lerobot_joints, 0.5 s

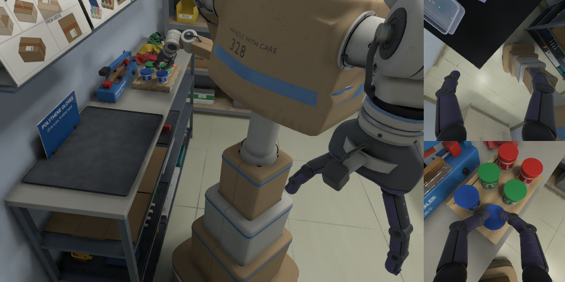R joints -31 2 79 108 -26 -64 149, -51 -709 111, -11 -63 -77, -99 16 1, 14, tips 0 -16 146, 0 15 147. L joints -19 147 18 107 -58 45 -130, 348 398 419, 0 0 -100, 0 -100 0, 126, tips 0 75 146, 0 -74 147. Torso joints 659. Base. Camera 638 462 722, -53 -58 -62, -77 63 6
{"right_j1.pos": -31.4, "right_j2.pos": 1.5, "right_j3.pos": 79.0, "right_j4.pos": 108.0, "right_j5.pos": -25.7, "right_j6.pos": -63.7, "right_j7.pos": 148.9, "right_grip.pos": 11, "right_thumb_x.pos": 0.0, "right_thumb_y.pos": -15.8, "right_thumb_z.pos": 146.4, "right_index_x.pos": 0.0, "right_index_y.pos": 15.3, "right_index_z.pos": 146.7, "left_j1.pos": -19.3, "left_j2.pos": 146.8, "left_j3.pos": 18.0, "left_j4.pos": 106.5, "left_j5.pos": -57.8, "left_j6.pos": 45.4, "left_j7.pos": -130.1, "left_grip.pos": 100, "left_thumb_x.pos": 0.0, "left_thumb_y.pos": 74.5, "left_thumb_z.pos": 146.0, "left_index_x.pos": 0.0, "left_index_y.pos": -74.0, "left_index_z.pos": 146.6, "t1.pos": 659.2, "forward.pos": 0.0, "left.pos": 0.0, "turn_left.pos": 0.0}

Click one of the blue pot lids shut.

{"right_j1.pos": -32.5, "right_j2.pos": 0.9, "right_j3.pos": 76.0, "right_j4.pos": 106.6, "right_j5.pos": -20.8, "right_j6.pos": -60.9, "right_j7.pos": 147.4, "right_grip.pos": 11, "right_thumb_x.pos": 0.0, "right_thumb_y.pos": -16.3, "right_thumb_z.pos": 146.2, "right_index_x.pos": 0.0, "right_index_y.pos": 15.4, "right_index_z.pos": 146.5, "left_j1.pos": -19.3, "left_j2.pos": 146.7, "left_j3.pos": 18.0, "left_j4.pos": 106.6, "left_j5.pos": -57.8, "left_j6.pos": 45.4, "left_j7.pos": -130.1, "left_grip.pos": 100, "left_thumb_x.pos": 0.0, "left_thumb_y.pos": 74.5, "left_thumb_z.pos": 146.0, "left_index_x.pos": 0.0, "left_index_y.pos": -74.0, "left_index_z.pos": 146.6, "t1.pos": 659.2, "forward.pos": 0.1, "left.pos": 0.1, "turn_left.pos": 0.0}
